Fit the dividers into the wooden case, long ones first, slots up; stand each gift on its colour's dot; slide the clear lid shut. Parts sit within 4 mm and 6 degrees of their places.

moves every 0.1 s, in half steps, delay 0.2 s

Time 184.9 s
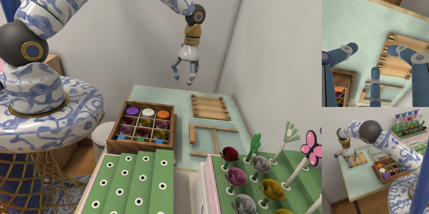C533 R534582440504600498595496468055t500457647i528516647m473516647e460488424

Rt500504498i491495497m509495497
Rt500501500i499500500m500499500
Rt500505500i498499500m502499500
Rt500507499i496497498m504498498
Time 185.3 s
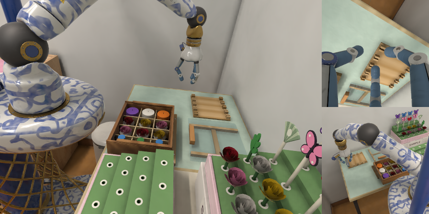C533 R538584446505600499599495489039t500468646i522513645m479513645e463491425

Rt500502501i503502501m497502501 B500494500
B501484500
Rt500498501 B501472500
R501498496 B502461500
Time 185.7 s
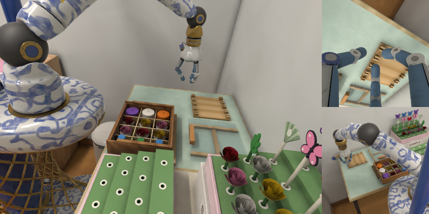C533 R538584446505600499599495488030t500474645i519511645m481511645e462491424

Ri501500500 B502451500
B502444500
B502438500
B503436500
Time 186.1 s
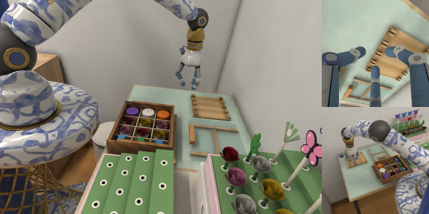C533 R537584431505600499599494488039t500472647i524514647m476514647e462491409

B503434500
B503435500
B502439500
B502445500
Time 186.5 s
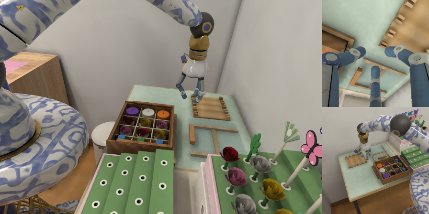C533 R535584407505600499599495488039t500472647i524514647m476514647e460491382

B502452500
B502461500
B501472500
B501483500
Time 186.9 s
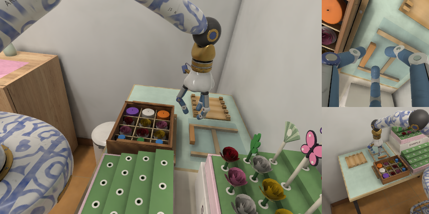C533 R534584380505600499599495488039t500472647i524514647m476514647e459491358

hold
hold
hold
hold
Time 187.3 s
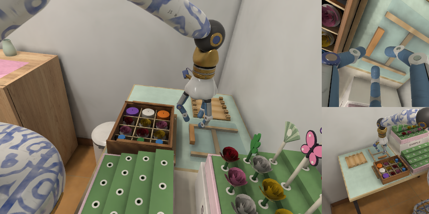C533 R533584371505600500599495488039t500472647i524514647m476514647e458491350

hold
hold
R500514500
R502526498
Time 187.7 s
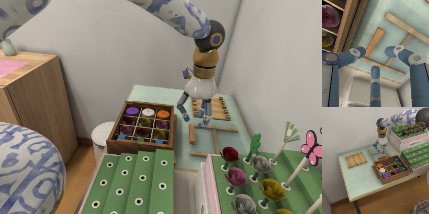C533 R533584372505600499599495488039t500472647i524514647m476514647e458491350

R502522498
hold
hold
hold
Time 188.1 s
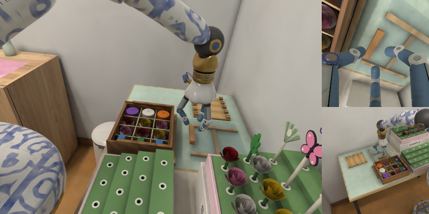C533 R534588372505600499599495488039t500472647i524514647m476514647e460493350

hold
R500520500500498500500
R500538500500494500500
R500542500
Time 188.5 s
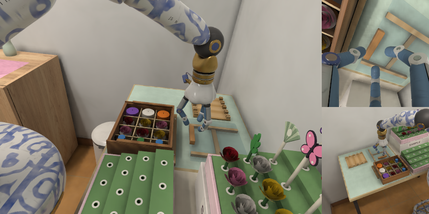C533 R534588372506600499599494488039t500472647i524514647m476514647e460493350

R500534498
R500530498500498500500
R500526500
R500514500
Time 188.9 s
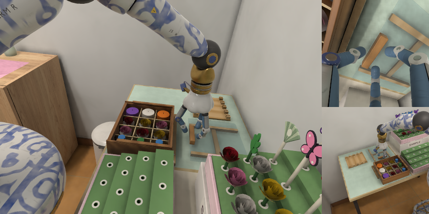C533 R534597372505600499599495491039t500472647i524514647m476514647e462496351

hold
hold
Rt500503500i498499500m502499500
Rt500508500i493496500m507496500
Rt500512500i490494500m510494500
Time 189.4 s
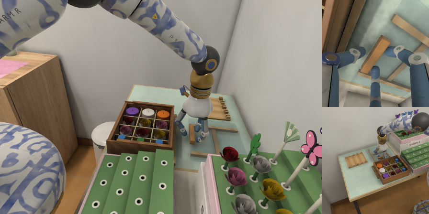C533 R534599372505600499600495492039t500472647i524514647m476514647e463498352

Rt500504500i497498500m503498500
Rt500507497i491495496m509495496
Rt500514492i482489489m518489489
Rt500522488i473484482m526484482
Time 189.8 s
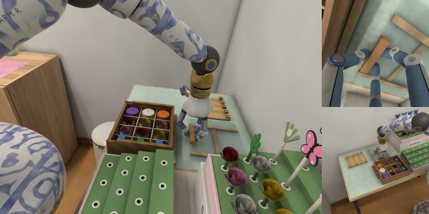C533 R534599372505600499600495492024t500481647i518510647m483510647e463498352

Rt500522488i478485485
Rt500523487i486485488m515485488
Rt500522488i484486486m517486486
hold
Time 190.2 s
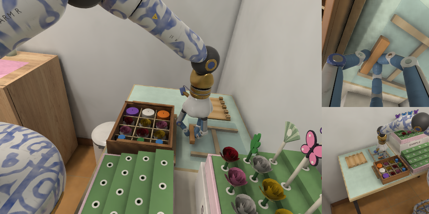C533 R534599372505600499600495492010t500482645i506508642m493508642e463498352

R500494500
R500490500
R500484500
R500482500
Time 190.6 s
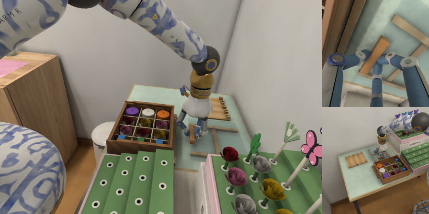C533 R534599372505600499600495492010t500482645i506509642m494508642e463498351

R500482500
R498486500
hold
R500498500
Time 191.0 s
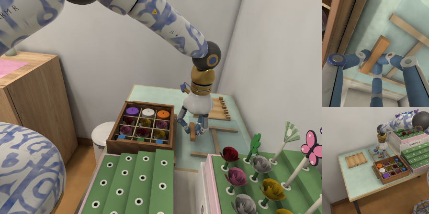C533 R534596372505600499600495492010t500482645i506508642m494508642e462496351

hold
hold
hold
hold
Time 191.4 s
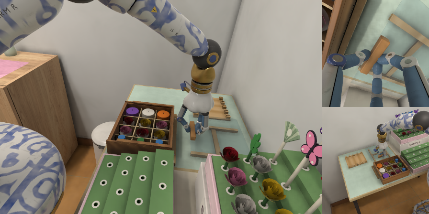C533 R534595372505600499600495492010t500482645i506509642m494508642e462496351

Re503494492
Re509490483
R492482501
R482456501
R455442505
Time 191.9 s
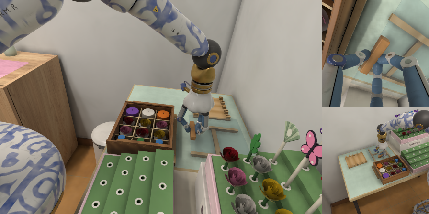C533 R534595372505600499600495492010t500482645i506509642m494508642e463495349

R422444508
R397458510
R387474510
R383488510
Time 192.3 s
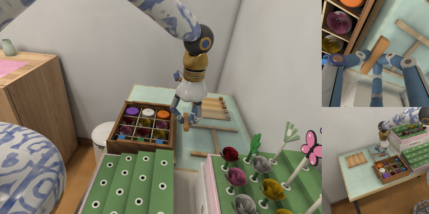C533 R527587372505600500600495492010t500482645i506509642m494509642e455485347

R381494511500502502500
R381496511
R383498512
R383498512
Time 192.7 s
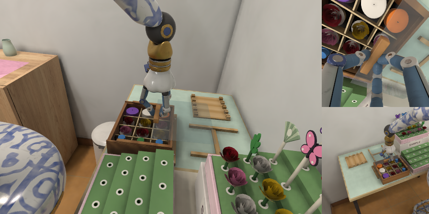C533 R504583375506600500599494492010t500482645i506509642m494509642e439473345

R381498511502500502500
R383498510
R385498510
R383498512
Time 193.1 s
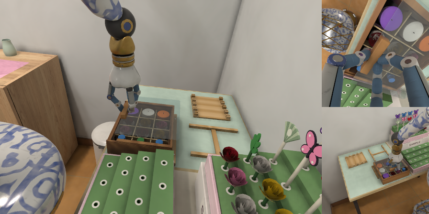C533 R475582377505600501599495491010t500482645i506509642m494509642e425465340

R381498511500500502500
R383500510
R383500512
R391502511
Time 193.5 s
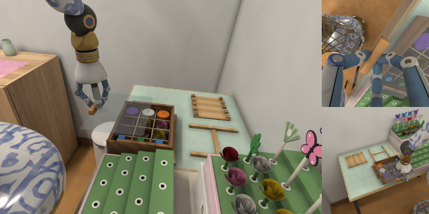C533 R451582380504600501600496491010t500482645i506509642m494509642e414461334

R397504510502502502500
R416510507e468502499
R436514506e477504506
R463512504
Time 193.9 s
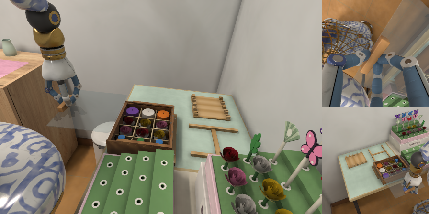C533 R427583382504600501599496490010t500482645i506509642m494509642e406460331

hold
hold
hold
R500498500
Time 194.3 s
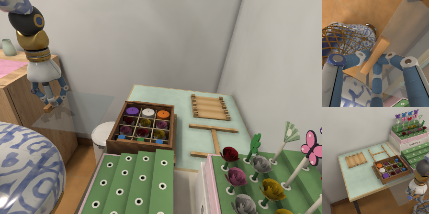C533 R418586383503600501599497490010t500482645i506509642m494509642e403460332

hold
hold
hold
R514500498500498500500
R529500498500498502500
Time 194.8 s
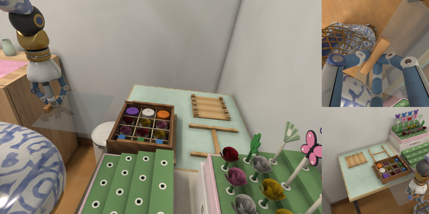C533 R418585383503600502599497490010t500482645i506509642m494509642e403460332

R537502498
R535502495
R529506496498500500500
R521508497
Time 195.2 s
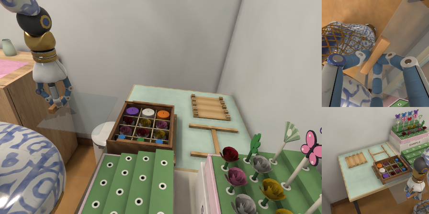C533 R422586383502600502600499491010t500482645i506509642m494509642e406460333

R514510498
R511510498
R512506498
R518502499
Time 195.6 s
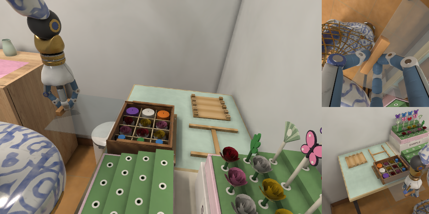C533 R427587382501600501600499491010t500482645i506509642m494509642e408461335

R521498497
R519498497
R512498500
hold
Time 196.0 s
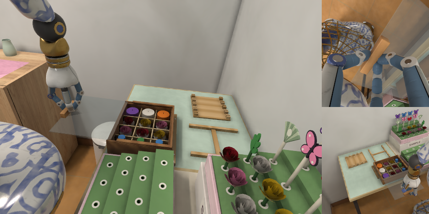C533 R431589382501600501600499491010t500482645i506509642m494509642e409462336

hold
R498500498500498500500
hold
R500498500
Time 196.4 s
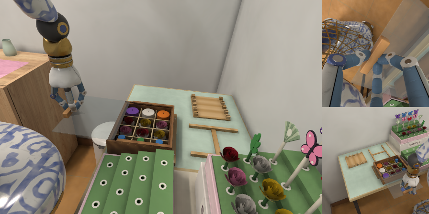C533 R433588382501600501600499491010t500482645i506509642m494508642e410462336

R502498500
R514500498
R525502496
R531504497
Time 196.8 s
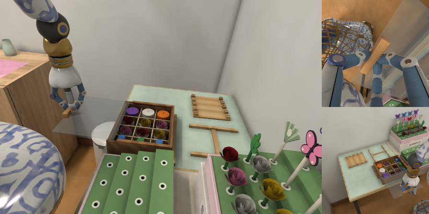C533 R433589381501600501600499492010t500482645i506509642m494508642e410462336

R533504495
R543502495498500498500
R554500494
R559500495500500498500
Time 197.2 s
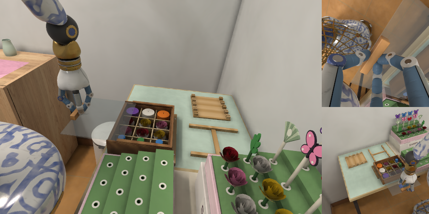C533 R440590381501600500600499492009t500482645i506509642m494508642e413463338

R562500494
R564500494500500498500
R566500494
R566500494
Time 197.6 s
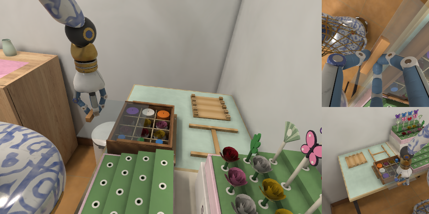C533 R452590379501600500600499492009t500482645i506509642m494508642e418464339

R564500494e524512512
R556500495e520512511
R547500495
R529500496
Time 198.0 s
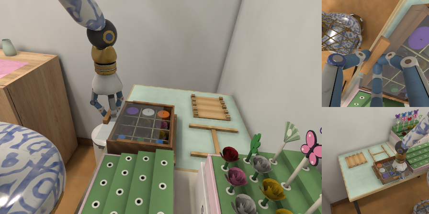C533 R464590378502600500600498492009t500482645i506508642m494508642e425466342

hold
hold
hold
R504500499i485485487m516486487
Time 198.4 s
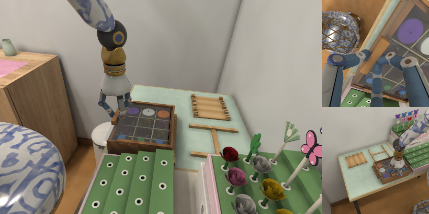C533 R471590378502600500600498492009t500482645i506509642m494508642e428468343

R508500499
R512500500
R512500500
hold
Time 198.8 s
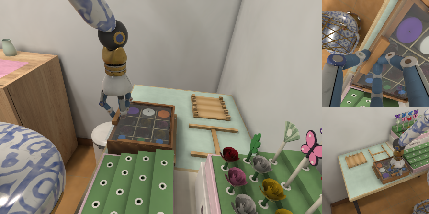C533 R472590378502600500600498492009t500482645i506508642m494508642e428468343

hold
hold
R502500500
R504500499
hold
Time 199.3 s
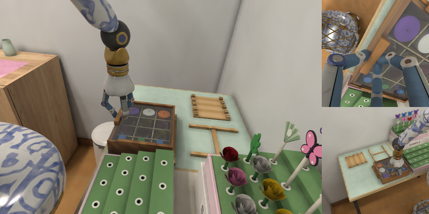C533 R473590378502600500600498492009t500482645i506508642m494508642e429468343

hold
hold
hold
Rt500515493i490490492m511490492
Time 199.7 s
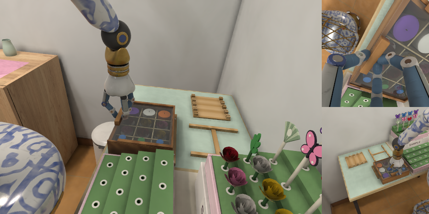C533 R474590378502600500600498492009t500482645i506508642m494508642e429468343

Rt500504499i497498499m503498499
Rt500499500i501500500m499500500
Rt500499500i501500500m499501500
R500502500t500499499i502501499m498501499
Rt500498500i502501500m498501500
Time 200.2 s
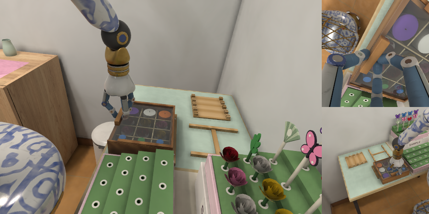C533 R474590377502600500600498492013t500480646i507509643m493509643e429468343

Rt500497499i504502500m497501500
Rt500497499
Rt500499500i505501501m495502501
Rt500499501i507501503m493502503
R500494500i508501503m491501503
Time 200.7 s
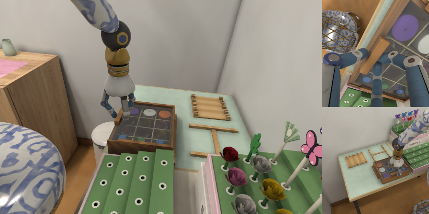C533 R474590378502600500600498492019t500477645i510511642m490510642e429468343

R500478500t500499501i507501503m493501503
R498460500i505501502m495501502
R494450501m497501501
R488442502t500496500i505502501m495502501
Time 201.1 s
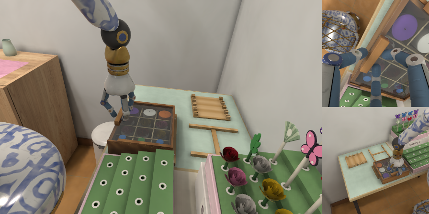C533 R474588378502600500600498492029t500476646i518512645m482512645e428467342

R479430503t500491500i509505500m491504500
R473426502t500487500i512506500m488506500
R477438502
R484458501t500495500
